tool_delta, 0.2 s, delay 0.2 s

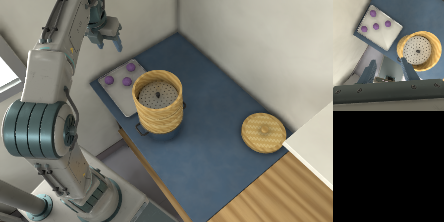R -211 602 601, 6 98 19, 97 -1 -26, 54. Camera 1042, -5 86 51, 100 5 0

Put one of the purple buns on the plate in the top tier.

R497484560498487499500
